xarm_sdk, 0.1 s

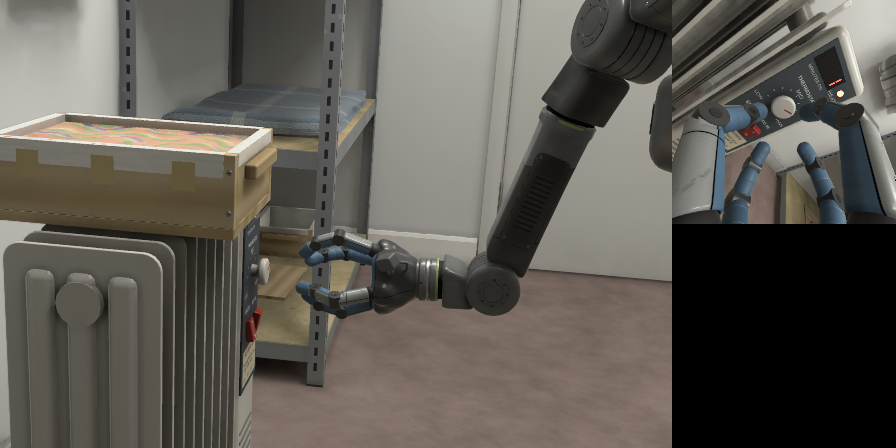R 611 -114 506, 94 34 -5, 34 -90 26, 53, tips 0 -35 146, 33 0 146, -1 34 146, -34 0 147. Camera 16 934 898, 46 -85 -26, -87 -48 5
arm.set_servo_cartesian([611.2, -114.1, 506.1, 101.2, -74.7, 99.3])
arm.set_gripper_position(300)
arm.move_thumb(0.0, -34.9, 146.4)
arm.move_index(33.2, -0.3, 145.9)
arm.move_middle(-0.5, 34.0, 146.4)
arm.move_ring(-34.2, -0.5, 146.5)

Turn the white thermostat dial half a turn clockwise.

arm.set_servo_cartesian([577.0, -126.0, 508.1, 100.9, -74.7, 99.7])
arm.set_gripper_position(440)
arm.move_thumb(0.0, -46.5, 146.3)
arm.move_index(46.6, -0.3, 146.9)
arm.move_middle(-0.5, 47.4, 146.4)
arm.move_ring(-46.6, 0.4, 146.4)
